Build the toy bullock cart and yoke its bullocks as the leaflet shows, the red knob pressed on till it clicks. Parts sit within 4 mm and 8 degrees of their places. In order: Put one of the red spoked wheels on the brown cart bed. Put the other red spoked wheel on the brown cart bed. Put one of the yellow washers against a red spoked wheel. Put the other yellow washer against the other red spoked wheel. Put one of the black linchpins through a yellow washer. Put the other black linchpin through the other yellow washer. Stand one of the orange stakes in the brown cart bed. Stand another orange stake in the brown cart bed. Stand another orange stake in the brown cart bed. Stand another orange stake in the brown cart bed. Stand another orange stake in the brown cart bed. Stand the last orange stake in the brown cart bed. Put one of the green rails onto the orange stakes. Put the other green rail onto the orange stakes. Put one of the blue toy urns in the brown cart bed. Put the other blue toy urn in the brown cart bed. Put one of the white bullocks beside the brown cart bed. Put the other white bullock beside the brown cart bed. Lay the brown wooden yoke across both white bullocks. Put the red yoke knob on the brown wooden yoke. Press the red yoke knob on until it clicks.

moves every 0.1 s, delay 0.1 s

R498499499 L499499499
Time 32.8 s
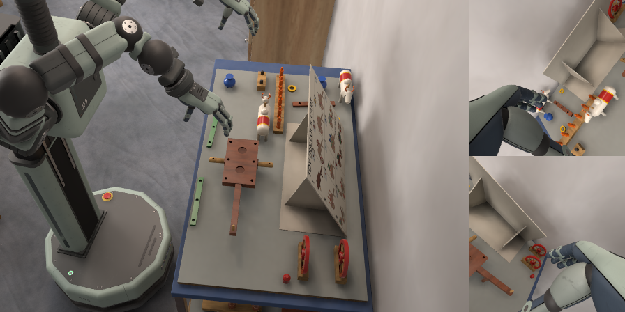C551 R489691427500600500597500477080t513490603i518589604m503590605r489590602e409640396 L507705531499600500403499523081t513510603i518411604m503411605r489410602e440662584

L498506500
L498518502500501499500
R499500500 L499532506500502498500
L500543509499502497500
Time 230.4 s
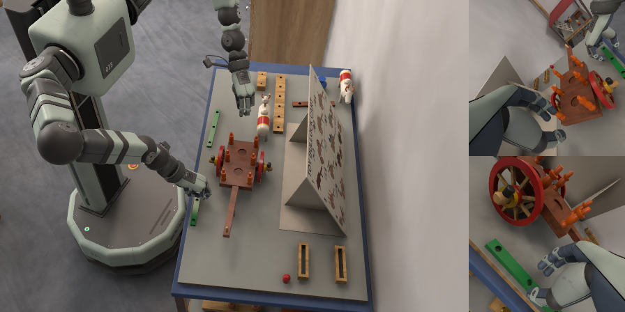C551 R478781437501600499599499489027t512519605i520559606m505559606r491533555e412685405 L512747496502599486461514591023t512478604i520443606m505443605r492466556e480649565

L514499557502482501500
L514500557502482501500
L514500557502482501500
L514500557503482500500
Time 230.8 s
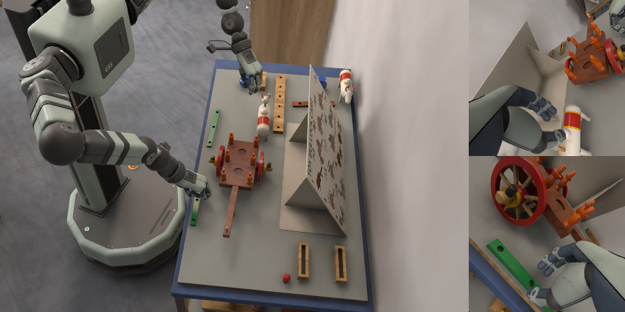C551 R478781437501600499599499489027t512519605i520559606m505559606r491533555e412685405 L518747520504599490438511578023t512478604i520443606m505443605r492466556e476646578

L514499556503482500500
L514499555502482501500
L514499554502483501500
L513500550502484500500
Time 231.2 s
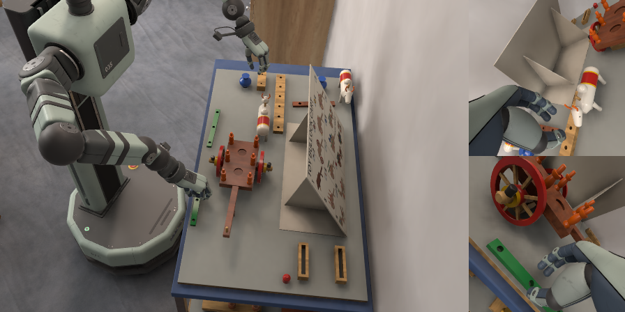C551 R478781437501600499599499489027t512519605i520559606m505559606r491533555e412685405 L525747543505600494420508560023t512478604i520443606m505443605r492466556e471645589

L510499541502487500500
L507499530501491500500
L503499516501495500500
hold
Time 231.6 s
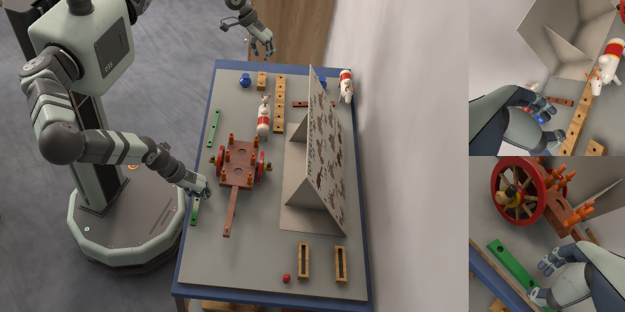C551 R479781437501600499599499489027t512519605i520559606m505559606r491533555e412685405 L529747556506600496413507548023t512478604i520443606m505443605r492466556e469645593

hold
hold
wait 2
L499500499
hold
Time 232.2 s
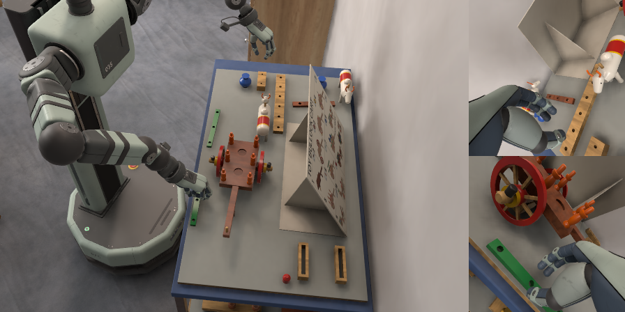C551 R479781437501600499599499489027t512519605i520559606m505559606r491533555e412685405 L529747556506600497413507548023t512478604i520443606m505443605r492466556e469644593

hold
hold
R498505499500501500500
R498511498
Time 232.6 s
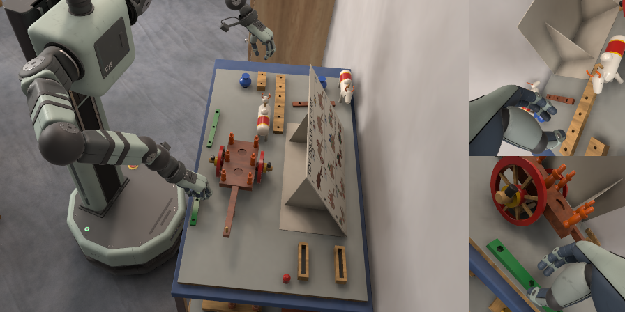C551 R478781436501600499599499489027t512519605i520559606m505559606r491533555e413686405 L529747555506600497413507548023t512478604i520443606m505443605r492466556e469644593

R498514498
R499512499
R499507500
hold
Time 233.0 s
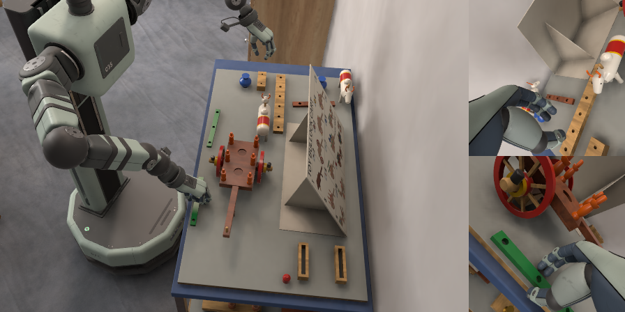C551 R478786436501600499599499488026t512519605i520559606m505559606r491533555e414689405 L529747555506600497413507548023t512478604i520443606m505443605r492466556e469644593

hold
Rt500504500i500497500m500497500
Rt500507500i500494500m500494500
Ri500494500
Rt500505500i500493500m500494500
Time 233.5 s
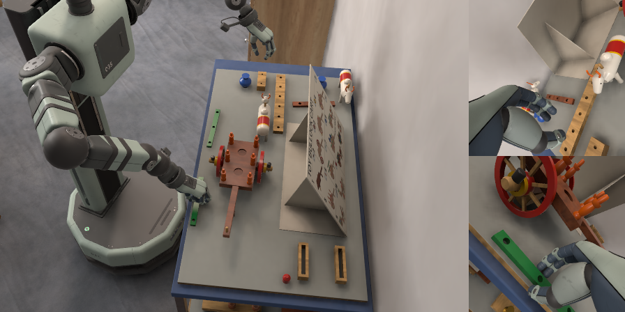C551 R478786436501600499599499489017t513525605i520555606m505555606r491533555e414689405 L529747555506600497413507548023t512478604i520443606m505443605r492466556e469644593

Rt500505500i499493500m500494500
Rt500505500i499493500m500494500
Rt500502499i499496499m500498499
Rt501507498i499495498m500497498r500500499
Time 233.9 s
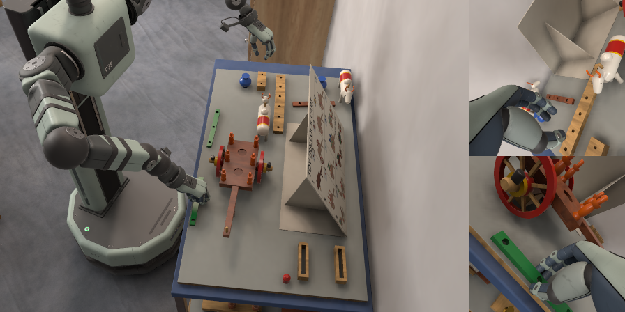C551 R478786436501600499599499489013t512525605i520551606m505551606r491533555e414689405 L529748555506600497413507548023t512478604i520443606m505443605r492466556e469644593

Rt501508497r500500497
Rt501510497i499495498m500496498
Rt501508498
Rr500500498
hold
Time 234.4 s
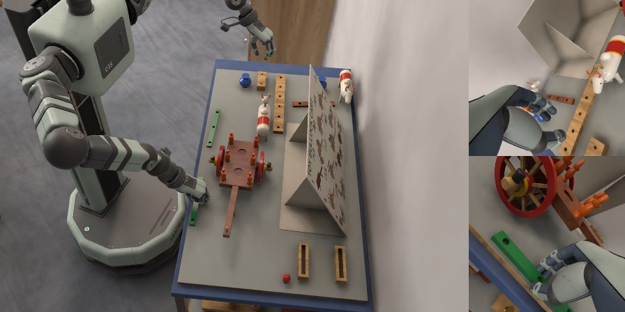C551 R478786436501600499599499489012t513526605i520551606m505551606r491534553e414689405 L529748555506600497413507548023t512478604i520443606m505443605r492466556e469644593

R499498500
R500490501t500508498r500501498 L498499500
R503479502
R506467504
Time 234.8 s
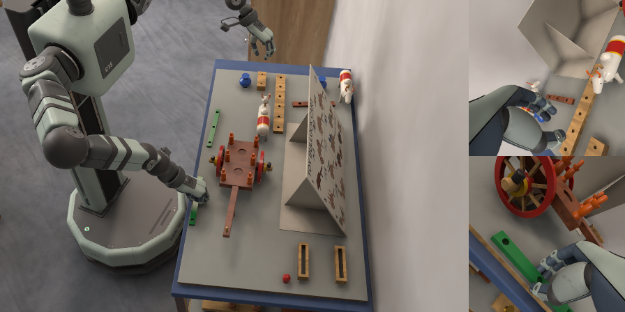C551 R478784436501600499599499489012t512526605i520551606m505551605r491534550e413686406 L529747555506600497413507548023t512478604i520443606m505443605r492466556e469644593

R509458505
R511452506e497470508
R514450508500501500500e500471511
R519453511e507472516
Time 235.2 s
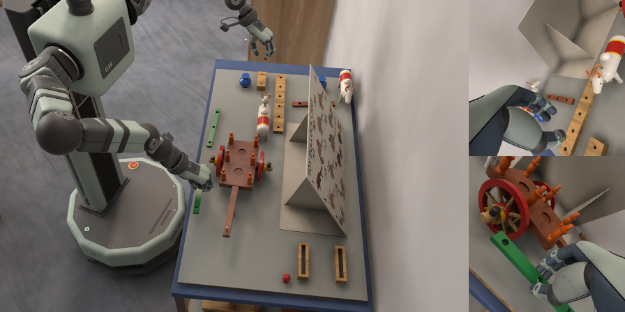C551 R483766438501600500599499488012t512526605i520551606m505551605r491535550e412674409 L528747555506600497413507548023t512478604i520443606m505443605r492466556e469644593

R526458514500501501500e516475521
R534468518500502501500
R541478522
R545489525499502500500
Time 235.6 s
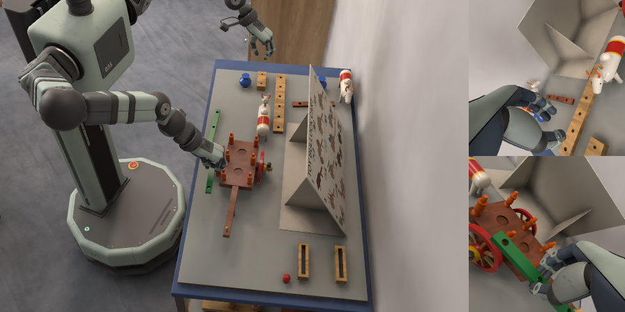C551 R495751444500600500599500486012t512526605i520551606m505551605r491535550e421666419 L528747555506600497413507548023t512478604i520443606m505443605r492466556e469644593

R545495525
R543499524500502499500
R539500521
R527506515500501499500
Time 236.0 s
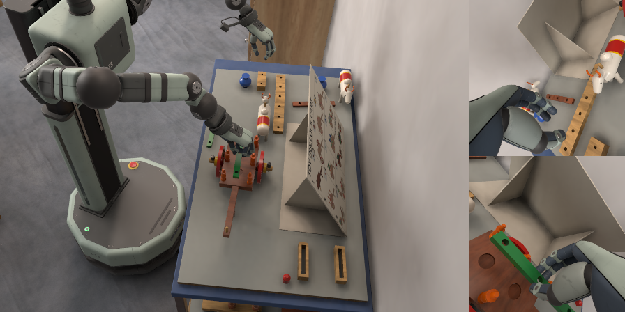C551 R514749454500600499599500484012t512526605i520551606m505551605r491535550e436668432 L529748555506600497413507548023t512478604i520443606m505443605r492466556e469644593

R515511508
R505509502
hold
hold
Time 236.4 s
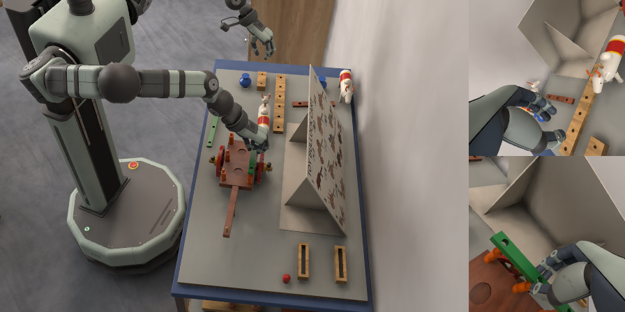C551 R521752457500600499599500483012t512526605i520551606m505551605r491535550e440671436 L529748555506600497413507548023t512478604i520443606m505443605r492466556e469644593

hold
hold
hold
R499500499
R498500498
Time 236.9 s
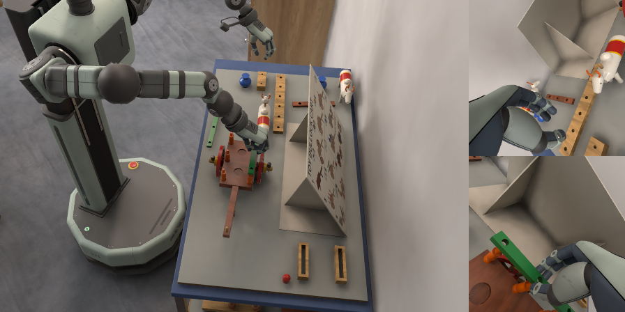C551 R520752457500600499599499483012t512526605i520551606m505551605r491535550e440671436 L529748555506600497413507548023t512478604i520443606m505443605r492466556e469644593

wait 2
R499499500
hold
R498500500500501500500
R498500499501502501500
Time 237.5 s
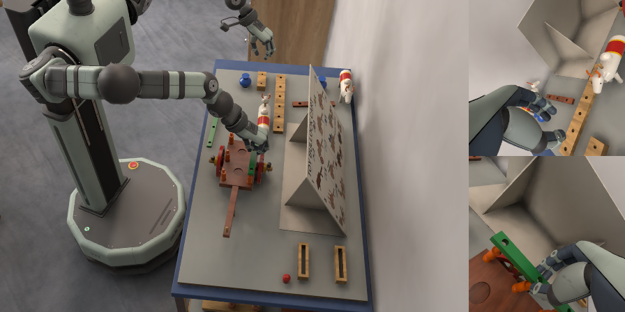C551 R520753457500600499599499483012t512526605i520551606m505551605r491535550e440671436 L529748555506600497413507548023t512478604i520443606m505443605r492466556e469644593

R498501498501502501500
R498502498
R498503499
R498504500
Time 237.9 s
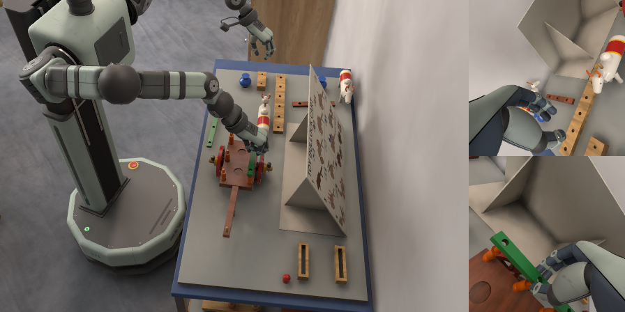C551 R520753456499600500598501481012t512526605i520551606m505551605r491535550e441671436 L529748555506600497413507548023t512478604i520443606m505443605r492466556e469644593

R498506500
R498509500
R499508499t502509498i500496499r500501500
hold
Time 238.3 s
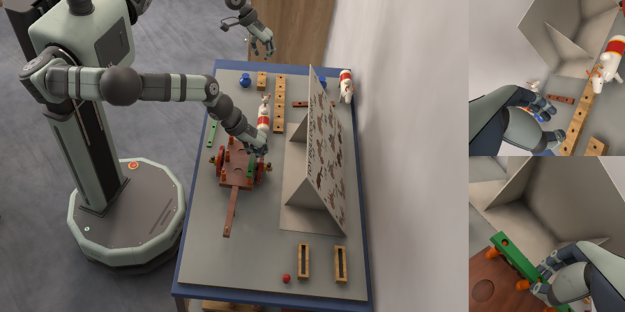C551 R520757457499600500598501481012t512526605i520551606m505551605r491535550e442673436 L529748555506600497413507548023t512478604i520443606m505443605r492466556e469644593

hold
hold
hold
hold
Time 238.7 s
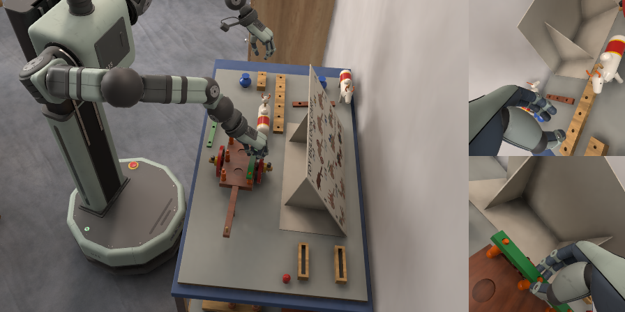C551 R520757456499600500598501481012t513526605i521551606m505551605r491535550e442673436 L529748555506600497413507548023t512478604i520443606m505443605r492466556e469644593

Rt500507498i499496499m500497499
Rt500503500i500499500m500499500
Rt500499500i500501500m500501500
hold
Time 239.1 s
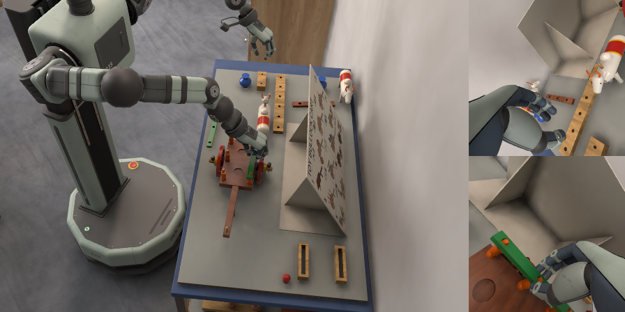C551 R520757456499600500598501481013t513526605i521551606m505551606r491535550e442673435 L529748555506600497413507548023t512478604i520443606m505443605r492466556e469644593

Rt500499500i500501500
Ri500501500m500501500
Rt500497500i500503500m500503500
Rt500495500i500507500m500506500r500499501
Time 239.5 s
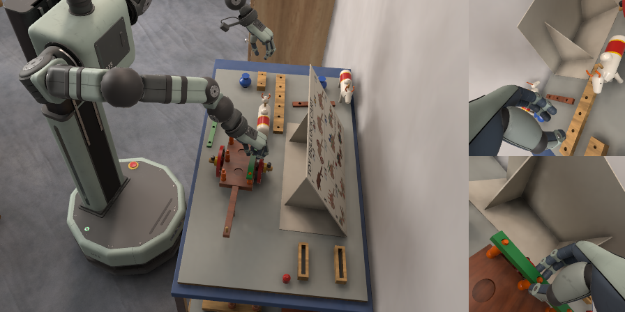C551 R520757456499600500598501481016t513524605i521553606m505553606r491535550e442673435 L529748555506600497413507548023t512478604i520443606m505443605r492466556e469644593

Rt500496499i499505499r500499503
Rt500498499r500499504
Rm500501500r500499504
hold
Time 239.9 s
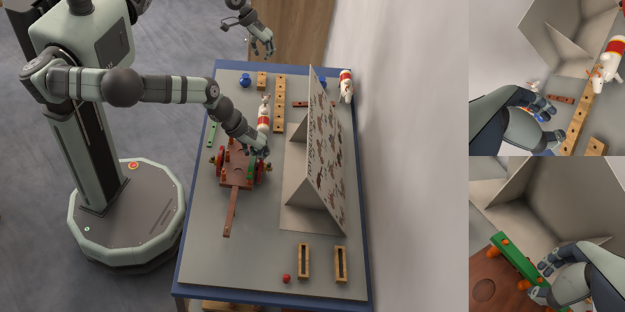C551 R520757456499600500598501481025t513520604i520558605m505558606r491534553e442673435 L529748555506600497413507548023t512478604i520443606m505443605r492466556e469644593

Rt500501500r500500502
Rr500500501
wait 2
R497490502t500498500i500501500m500501499e498498499
R493480507e496491500
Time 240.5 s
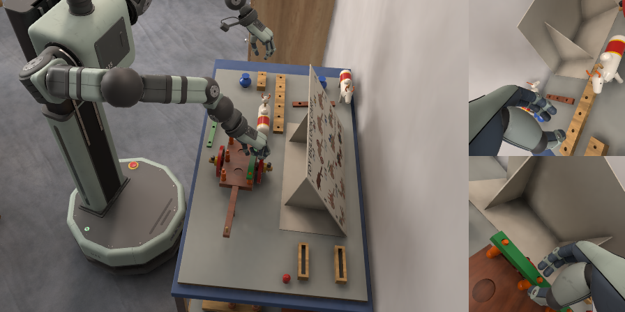C551 R520757456499600500598501481024t513521604i520558605m505558606r492534555e441673435 L529748555506600497413507548023t512478604i520443606m505443605r492466556e469644593

R484477520m500501500
R475481533
R469488542500499500500
R467493545
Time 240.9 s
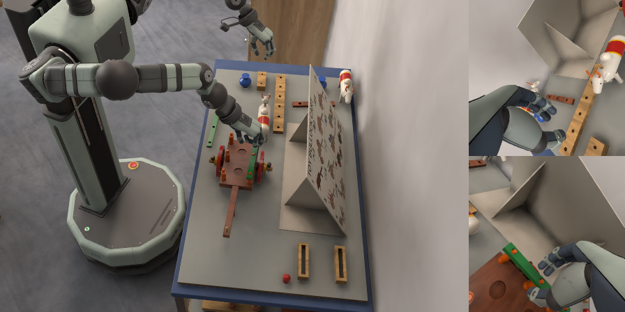C551 R513749467500600500598500481027t513519604i520559605m505559605r492534555e439665439 L528747555506600497413507548023t512478604i520443606m505443605r492466556e469644593

R467499546500499500500
R467504545
R468515542e513503528
R471526539e517512529
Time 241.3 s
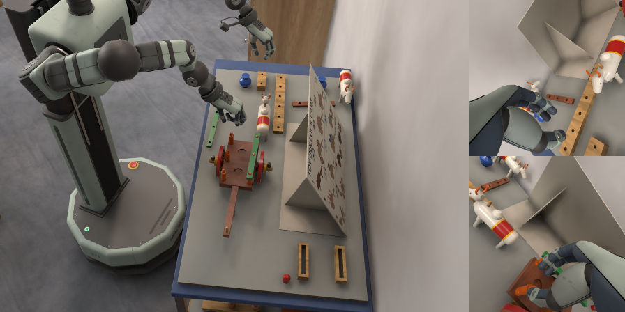C551 R500749486500600500598500482027t513519604i520559605m505559605r492534555e442662449 L529748555506600497413507548023t512478604i520443606m505443605r492466556e469644593

R476538532500499500500e521523529
R480545525
R483548520
R486545518
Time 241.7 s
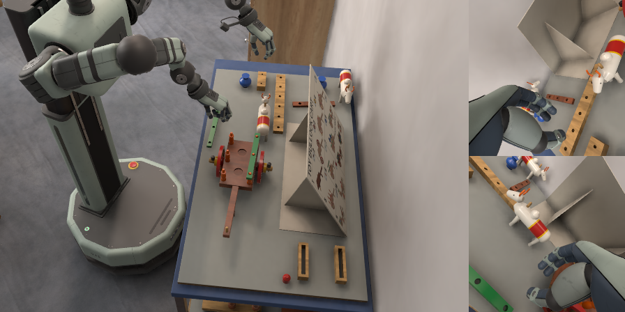C551 R492766499500600500599500483027t513519604i520559605m505559605r492534555e451673461 L529747555506600497413507548023t512478604i520443606m505443605r492466556e469644592

R490537512
R493527507
R497514502500500499500
R498505500
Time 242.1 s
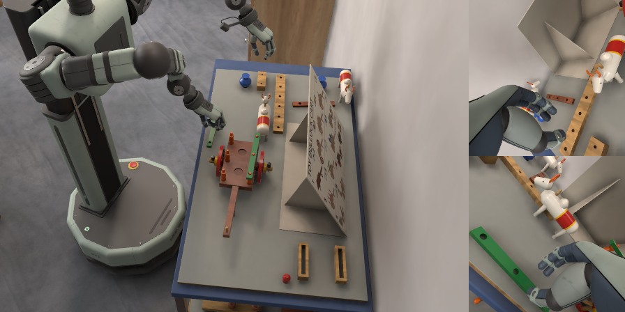C551 R488780504500600500599500483027t513519604i520559605m505559605r492534555e455682467 L529748555506600497413507548023t512478604i520443606m505443605r492466556e469644592

hold
hold
R499504499e502509495 L499499500
R499510499e503515493
